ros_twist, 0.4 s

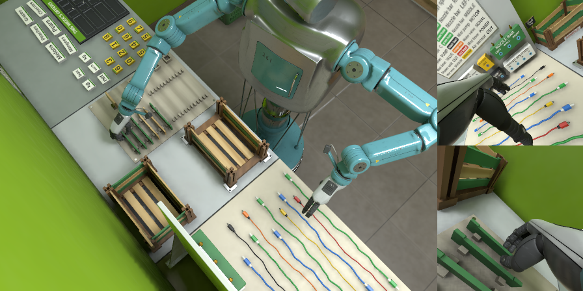R 617 -372 29, 0 0 -100, 99 -17 0, 15, tips 15 32 124, 23 62 125, 6 61 125. L 407 389 219, 0 0 -100, -100 0 0, 96, tips 15 12 123, 21 -106 124, 4 -106 125. Base. Camera 868 335 1476, -30 -24 -92, -64 77 0

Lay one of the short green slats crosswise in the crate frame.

right_twist: {linear: {x: 0.000, y: 0.000, z: -0.002}, angular: {x: 0.00, y: 0.00, z: 0.00}}
right_gripper: {position: 0.006}
right_thumb: {thumb_x: 0.000, thumb_y: 0.010, thumb_z: -0.001}
right_index: {index_x: 0.001, index_y: -0.015, index_z: -0.001}
right_middle: {middle_x: 0.000, middle_y: -0.014, middle_z: 0.000}
left_twist: {linear: {x: 0.000, y: 0.000, z: 0.000}, angular: {x: 0.00, y: 0.00, z: 0.00}}
left_gripper: {position: 0.096}
left_thumb: {thumb_x: 0.000, thumb_y: 0.000, thumb_z: 0.000}
left_index: {index_x: 0.000, index_y: 0.000, index_z: 0.000}
left_middle: {middle_x: 0.000, middle_y: 0.000, middle_z: 0.000}
cmd_vel: {linear: {x: 0.000, y: 0.000}, angular: {z: 0.000}}
